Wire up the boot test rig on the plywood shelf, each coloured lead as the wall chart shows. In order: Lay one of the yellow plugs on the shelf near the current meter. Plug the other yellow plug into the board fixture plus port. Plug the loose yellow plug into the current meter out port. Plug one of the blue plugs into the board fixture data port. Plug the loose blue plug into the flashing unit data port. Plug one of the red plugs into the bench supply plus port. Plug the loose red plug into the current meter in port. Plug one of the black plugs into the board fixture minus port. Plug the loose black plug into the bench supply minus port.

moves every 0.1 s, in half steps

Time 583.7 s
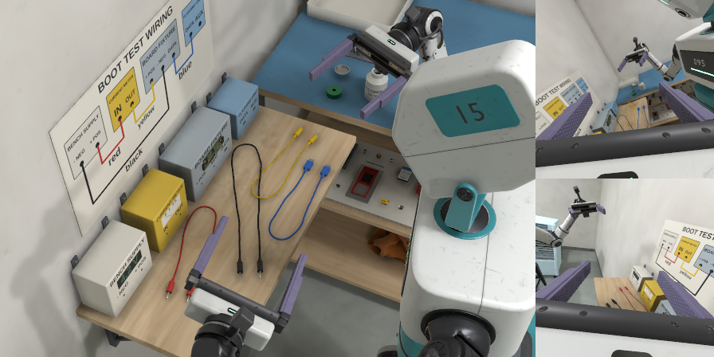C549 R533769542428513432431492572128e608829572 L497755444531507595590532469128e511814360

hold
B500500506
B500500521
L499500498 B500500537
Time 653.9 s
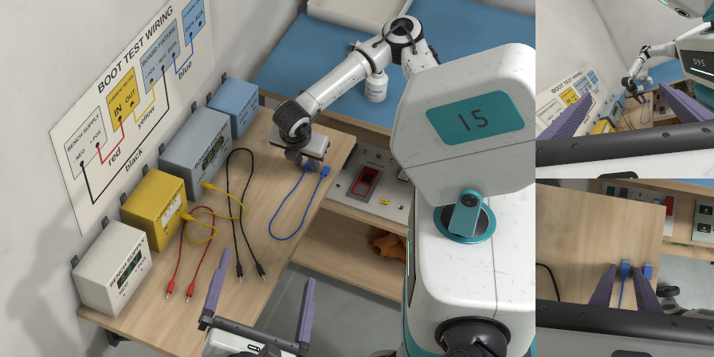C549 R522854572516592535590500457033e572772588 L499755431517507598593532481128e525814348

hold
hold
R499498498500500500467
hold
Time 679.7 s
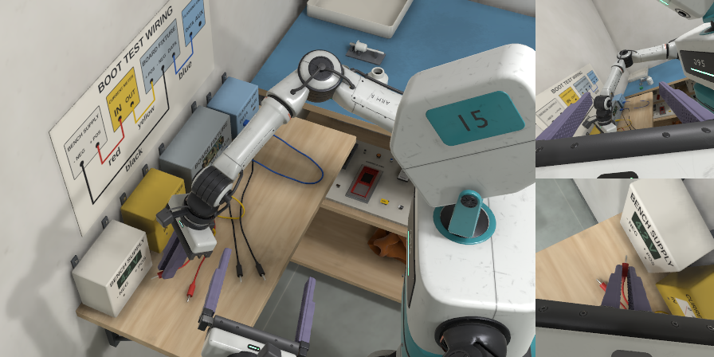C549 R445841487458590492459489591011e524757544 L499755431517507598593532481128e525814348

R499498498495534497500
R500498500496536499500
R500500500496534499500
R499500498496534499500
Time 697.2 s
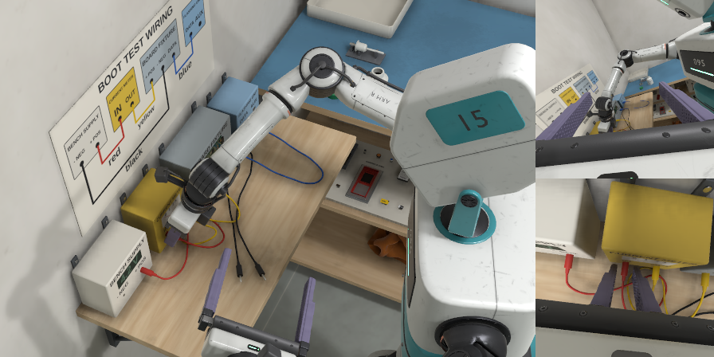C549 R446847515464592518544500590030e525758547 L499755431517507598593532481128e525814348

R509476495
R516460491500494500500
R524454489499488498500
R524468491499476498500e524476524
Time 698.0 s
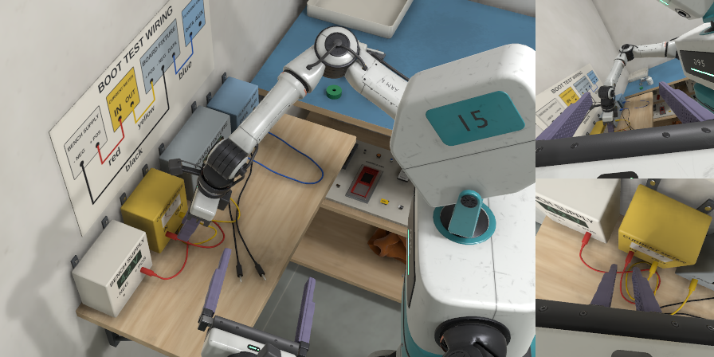C549 R454838512461592506514500599030e533753556 L499755431517507598593532481128e525814348

R519500494500464500500
R519500492498464501500
R519498492499462498500
R519498494499462498500
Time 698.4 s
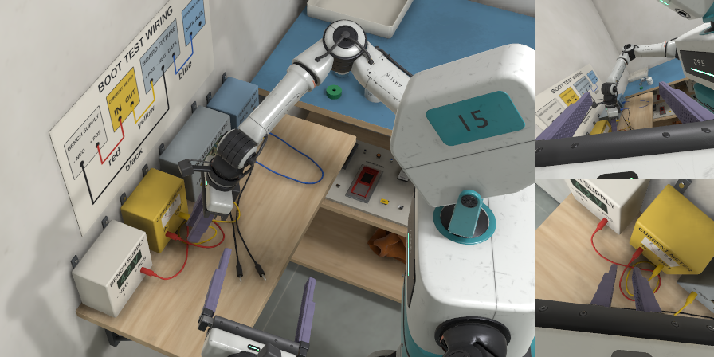C549 R458837510461592495486500599030e537754563 L499755431517507598593532481128e525814348

R521500494500462500500
R521500494500464500500e519504521
R521500492499464498500
R521498492499462498500
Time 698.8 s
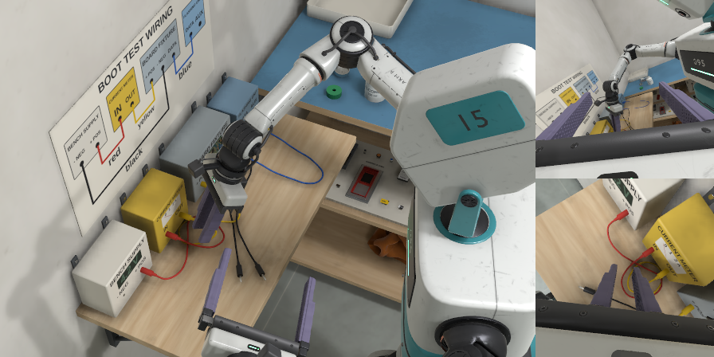C549 R463837509464592484459500591030e541756568 L499755431517507598593532481128e525814348

R521500494500462500500
R522500496500462500500
R522500496500464500500
R521502494500464500500
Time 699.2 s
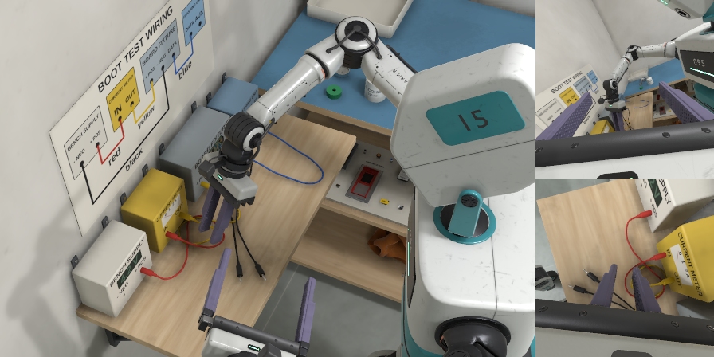C549 R467837508470592475435500576030e544760571 L499755431517507598593532481128e525814348

R521502494500462500500
R522502496499462498500
R522502496499462498500
R521502494500462500500
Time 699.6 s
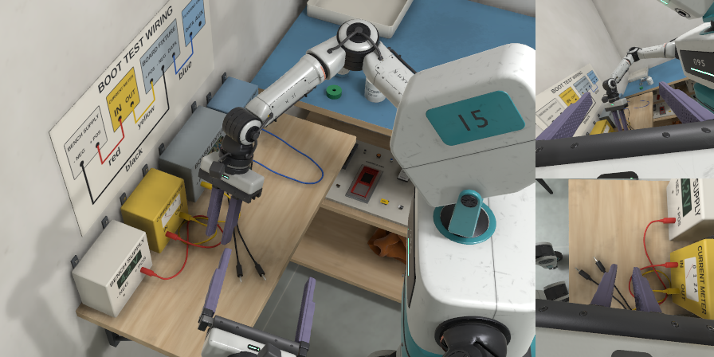C549 R472837506479592467416500555030e545763573 L499755431517507598593532481128e525814348

R524504495500464500500
R522504496502464499500
R522504496502462499500
R524504495500462500500e495504497
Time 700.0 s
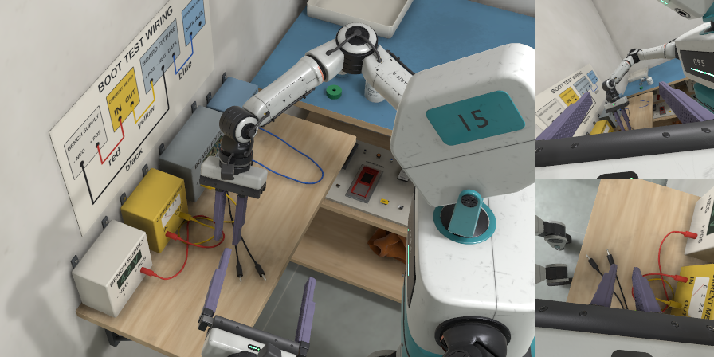C549 R477838505489592464404500529030e545766574 L499755431517507598593532481128e525814348

R524504497500462500500e494500495
R522504498500462500500e492504494
R522504498500464500500
R524504497500464500500
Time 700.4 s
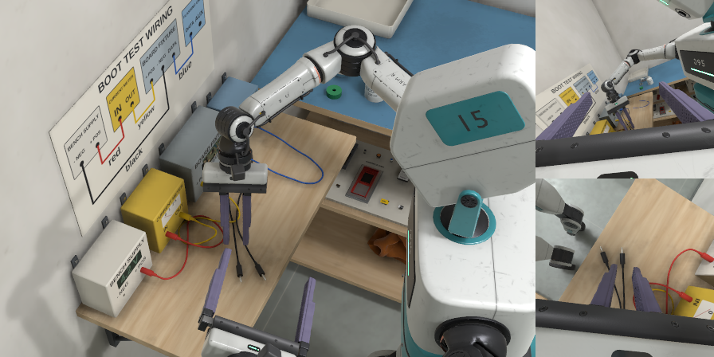C549 R482839505499592462400500501030e544766573 L499755431517507598593532481128e525814348

R524504497500462500500
R522504498502462499500
R522504498502464499500
R520504498500466500500
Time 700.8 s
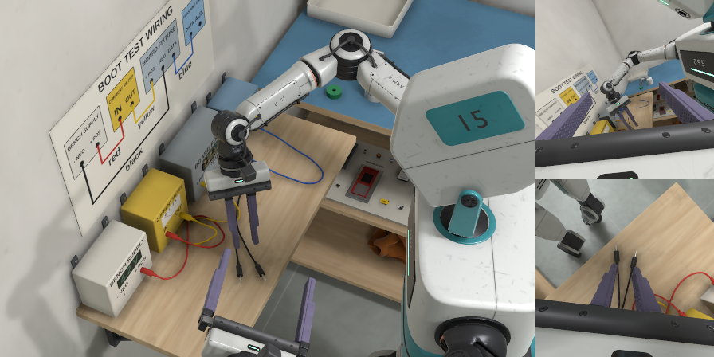C549 R487840504510593464404500473030e541768571 L499755431517507598593532481128e525814348

R518504499500470500500
R513502500499480498500
R508502500500488500500
R504502501500494500500
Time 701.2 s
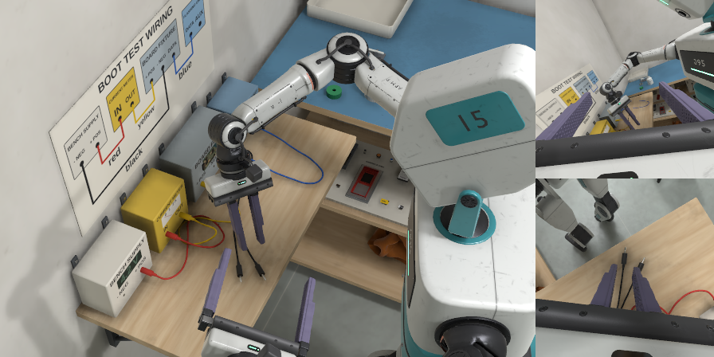C549 R490840504516592465409500458030e540769570 L499755431517507598593532481128e525814348

R500500500
hold
hold
R503508495
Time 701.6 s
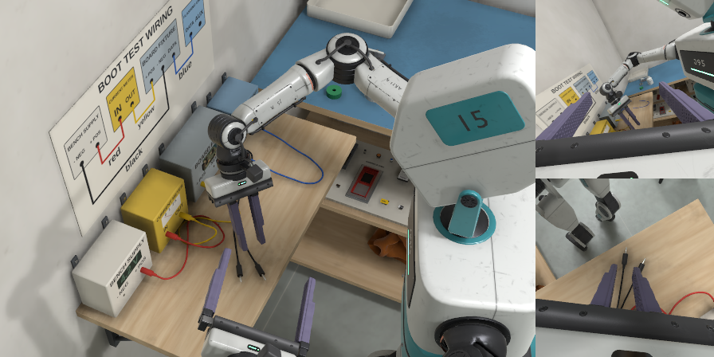C549 R490841504516592466410500457030e540769570 L499755431517507598593532481128e525814348

R507518489
R511534480502500499500
R513544473
R512546476
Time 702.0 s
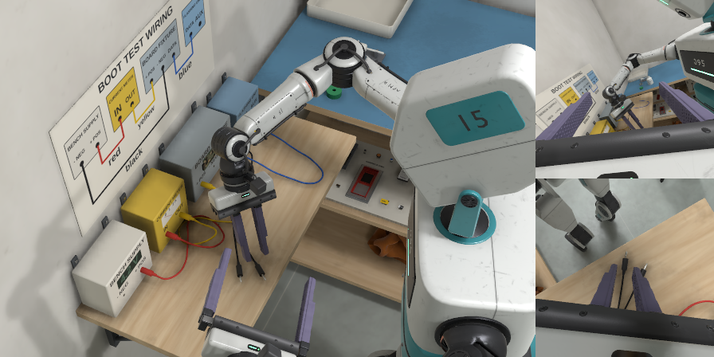C549 R492847500517593466410501457030e538772569 L499755431517507598593532481128e525814348

R506538486e494508495
R504530493
R503520497
R502512499
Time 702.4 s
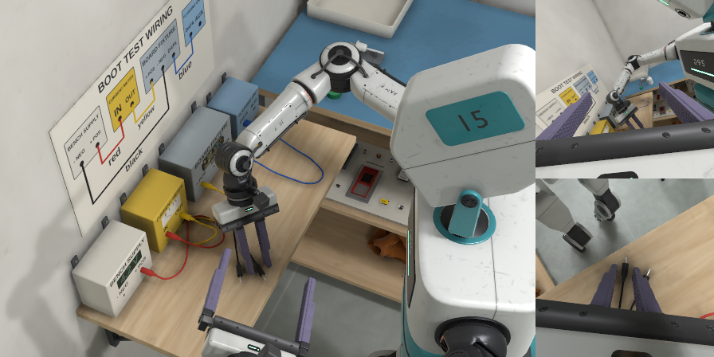C549 R493854498517593466410500457030e537773568 L499755431517507598593532481128e525814348

R500504500
hold
R500500500500500500470
hold
hold
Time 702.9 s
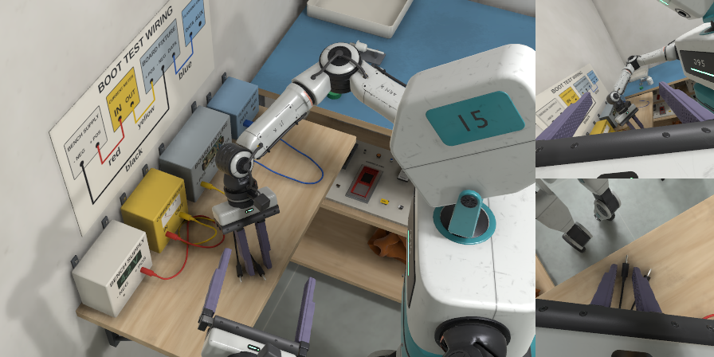C549 R493855498516593466410500457030e537774568 L499755431517507598593532481128e525814348

hold
hold
hold
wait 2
R500488500500502500500
